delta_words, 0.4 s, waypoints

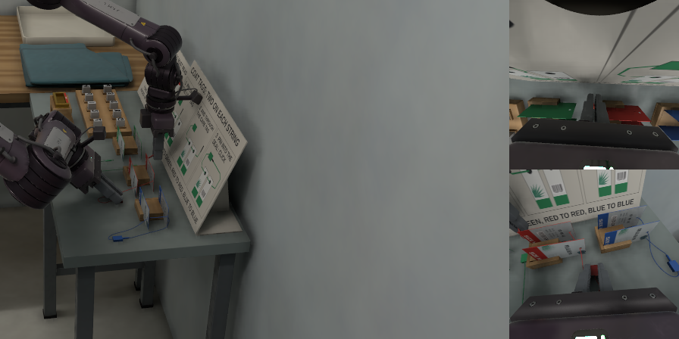R -188 1035 1622, 70 71 10, 15 0 -99, 13. L -113 1004 1780, 0 100 0, 27 0 -96, 3. Base. Camera 1050, 6 50 87, 99 -12 0

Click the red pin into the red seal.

R up 1 near 1 ccw 1 close 13 L up 17 near 12 cw 35 open 2 B500499500
